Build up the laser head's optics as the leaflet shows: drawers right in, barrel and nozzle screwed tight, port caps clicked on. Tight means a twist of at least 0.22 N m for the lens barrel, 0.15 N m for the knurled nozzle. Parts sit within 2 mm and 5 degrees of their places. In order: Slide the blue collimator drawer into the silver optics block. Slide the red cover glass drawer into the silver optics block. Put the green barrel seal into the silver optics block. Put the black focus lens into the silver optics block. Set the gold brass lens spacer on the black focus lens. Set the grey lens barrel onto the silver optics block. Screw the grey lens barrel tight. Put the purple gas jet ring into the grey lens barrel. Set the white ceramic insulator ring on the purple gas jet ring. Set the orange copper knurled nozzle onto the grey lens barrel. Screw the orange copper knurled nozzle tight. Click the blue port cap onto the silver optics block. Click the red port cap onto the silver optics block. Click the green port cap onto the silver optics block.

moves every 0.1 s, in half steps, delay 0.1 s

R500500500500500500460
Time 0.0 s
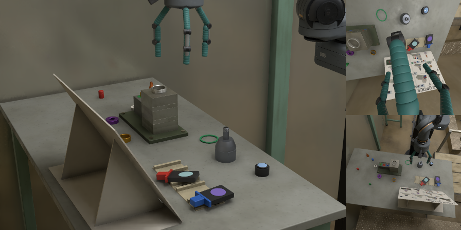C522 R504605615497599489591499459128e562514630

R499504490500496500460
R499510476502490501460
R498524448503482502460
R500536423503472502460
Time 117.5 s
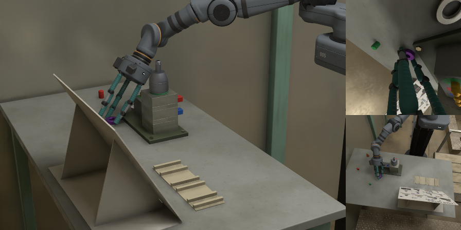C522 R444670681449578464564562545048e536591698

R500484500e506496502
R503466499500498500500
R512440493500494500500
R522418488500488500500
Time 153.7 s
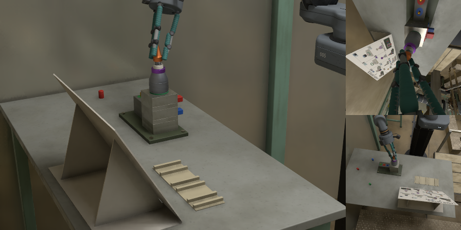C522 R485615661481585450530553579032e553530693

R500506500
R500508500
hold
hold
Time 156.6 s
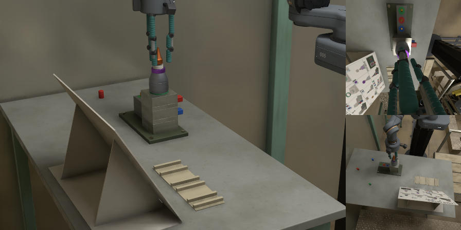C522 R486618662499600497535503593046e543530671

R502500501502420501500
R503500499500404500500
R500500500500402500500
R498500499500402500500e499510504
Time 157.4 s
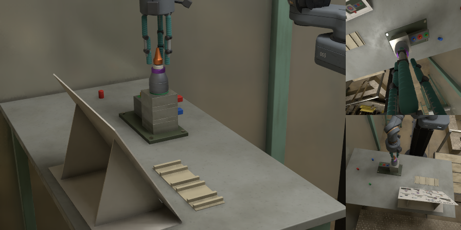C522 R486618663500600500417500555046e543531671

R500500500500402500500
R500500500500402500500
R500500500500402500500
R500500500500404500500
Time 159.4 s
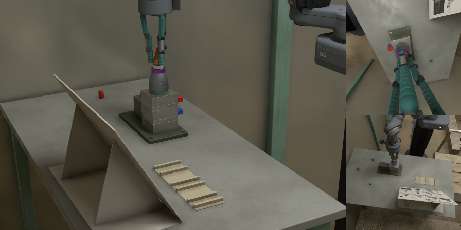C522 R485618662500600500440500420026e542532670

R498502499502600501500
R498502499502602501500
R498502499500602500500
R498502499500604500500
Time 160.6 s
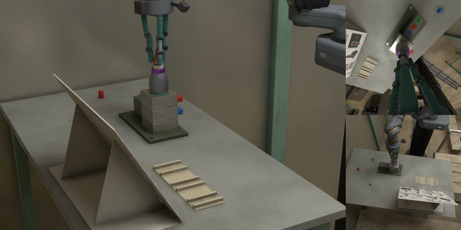C522 R485618662500600500482500598026e542531670

R498502499500602500500
R498502499500602500500e498506503
R498502499501602498500
R498502499500602500500
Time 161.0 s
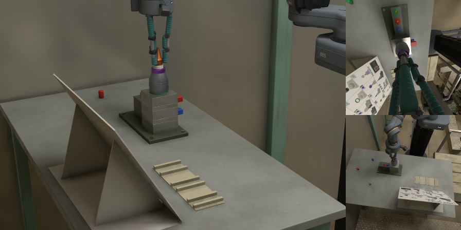C522 R485618662500600500557500582026e542531670

R498502499500602500500
R498502499500602500500
R498502499500602500500
R498502499500602500500
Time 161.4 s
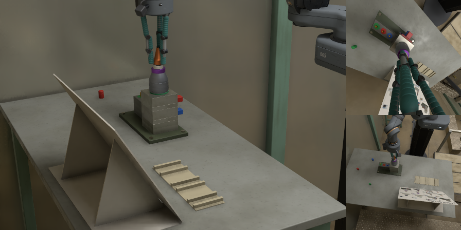C522 R485618662500600500598500518026e542530669

R498502499503602499500
R498502499501604498500e498504499
R498502499500602500500
R498502499502602501500
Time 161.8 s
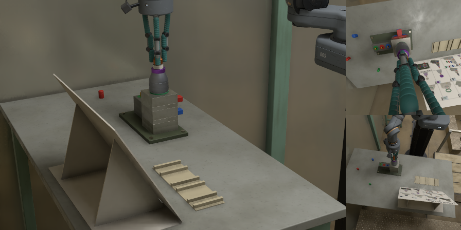C522 R485618662500600500587500451026e542530669

R498502499503604499500
R498502499501594498500
R498502499500566500500
R498502499500536500500e501504503
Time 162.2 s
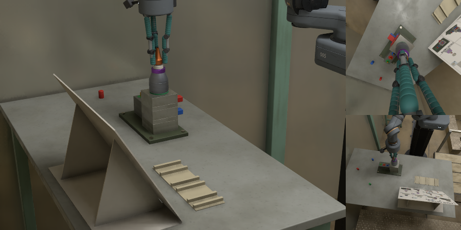C522 R485618662500600500530500404026e542529668

R498502499500522500500
R498502499500518500500
R498502499500518500500
R498502499500520500500
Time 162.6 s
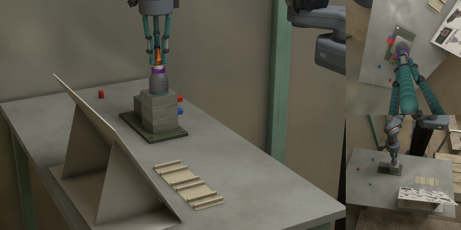C522 R485618662500600500506500400026e542530669

R498502499500520500500
R498502499500518500500
R496502499500518500500
R496502499500518500500e494482477
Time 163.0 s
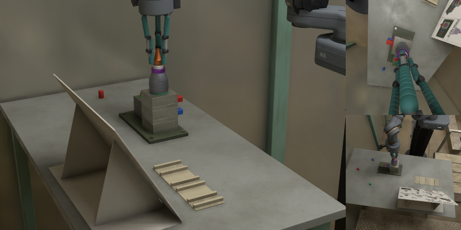C522 R485618662500600500490500400026e542530669

R498502499500514500500
Re499486483
hold
hold
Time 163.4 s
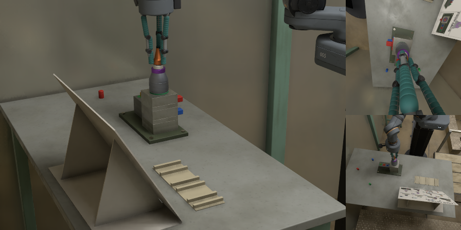C522 R485618662500600499482499402026e541526665

R498502499500498500511
hold
hold
hold
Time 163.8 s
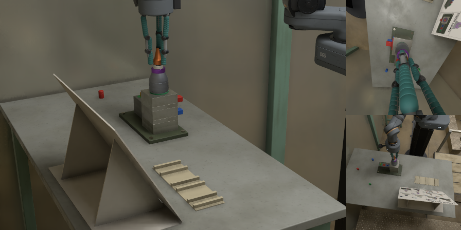C522 R485619662500600499482499402029e541526665

hold
R500498500500472500500
R500500500500430500500
R500500500500404500500
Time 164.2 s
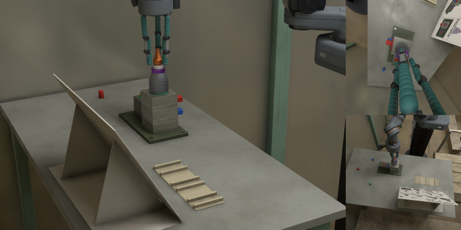C522 R485619662500600500499500400037e541526665

R501500503500396500500
R500500500500394500500
R500500500500396500500
R500500500499394502500
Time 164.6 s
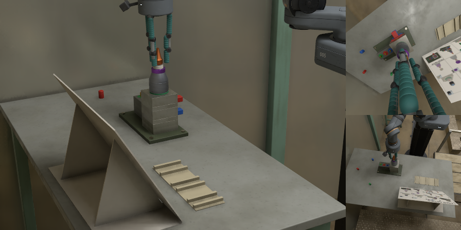C522 R485619662500600500570500429037e541527665

R500500500497394501500
R500500500498396499500e501508510
R500500500500396500500
R500500500500396500500
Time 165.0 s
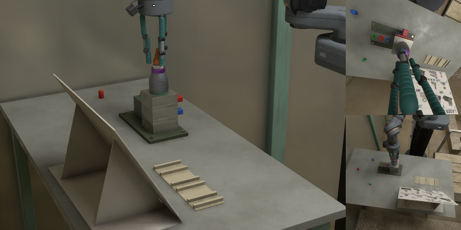C522 R485619662500600500600500502037e541528667

R500500500498396499500
R500500500498396499500
R500500500500396500500
R500500500499394502500
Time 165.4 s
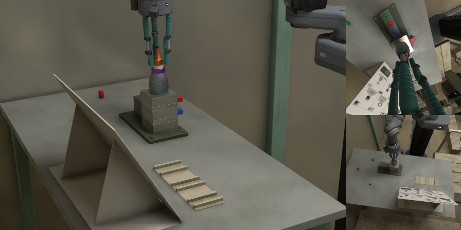C522 R485619662500600500575500566037e541528667

R500500500498394499500
R500500500498396499500
R500502500500396500500
R500502500500394500500e503508507
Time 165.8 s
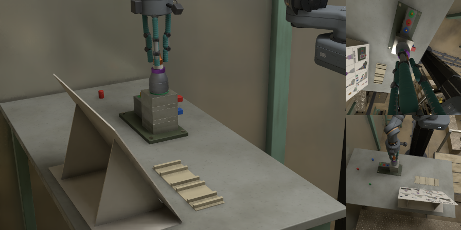C522 R485619662500600500494500600037e542529668

R500500500500394500500
R501500503498396499500
R500500500498394499500
R498500499500396500500
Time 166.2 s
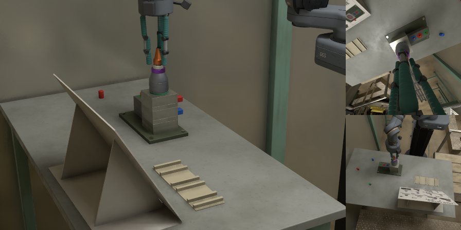C522 R485619662500600500423500564037e542530669

R500500500500396500500
R502500501500396500500
R500500500500396500500
R500500500500394500500
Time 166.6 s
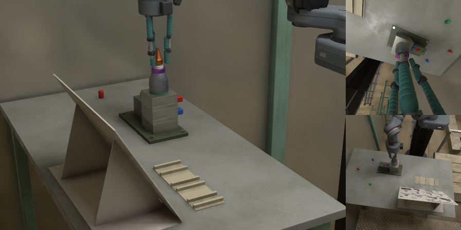C522 R485619662500600500401500490037e542530669

R500500500500394500500
R500500500498394499500
R500500500498396499500e499508504
R500500500500424500500
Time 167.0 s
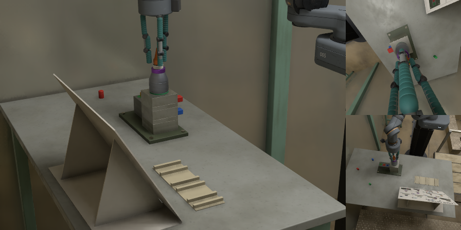C522 R485619662500600500432500427037e542530669

R500500500500466500500
hold
R500500500500500500500
hold
R500500500500500500463
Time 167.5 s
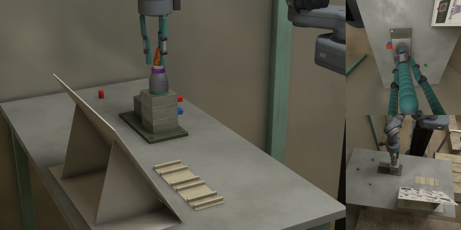C522 R485619662500600500460500408037e542531669

R500500500500502500500
R500500500500506500500
R500500500500508500500
R498500499500508500500
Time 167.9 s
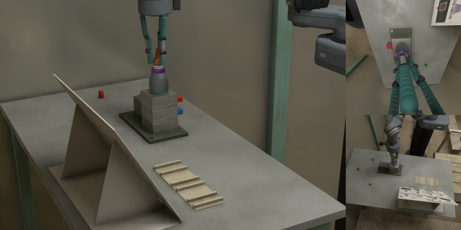C522 R485619662500600500459500409026e542531669

R498500499500534500500
R498500499502576501500
R498500499502600501500
R498500499502608501500
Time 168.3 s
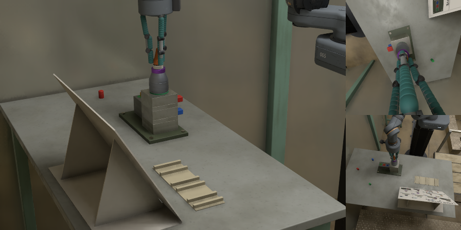C522 R485619662500600500441500419025e542531669

R498500499500606500500e501502503
R498500499500606500500
R498500499500608500500
R498500499502608501500
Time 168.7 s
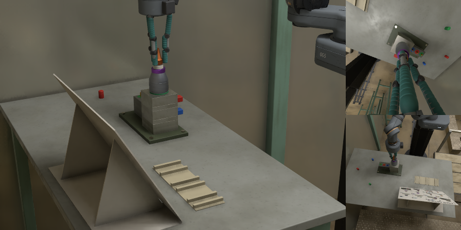C522 R485619662500600500400500497025e542530669

R498500499503606499500
R498500499501608498500
R498500499500608500500
R498500499500608500500e501502503
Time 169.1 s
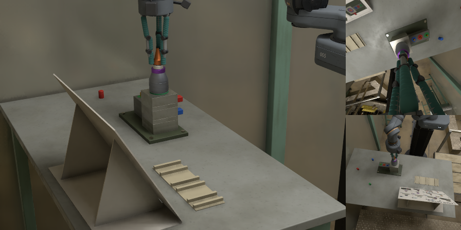C522 R485619662500600500430500572025e542529668

R498500499500606500500
R498500499502606501500
R498500499502608501500
R498500499500608500500
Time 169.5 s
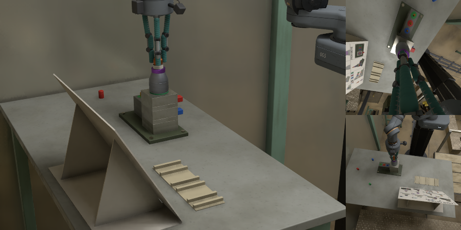C522 R485619662500600500495500600025e542529668

R498500499500608500500
R498500499501608498500
R498500499501606498500
R498500499502606501500e500500500
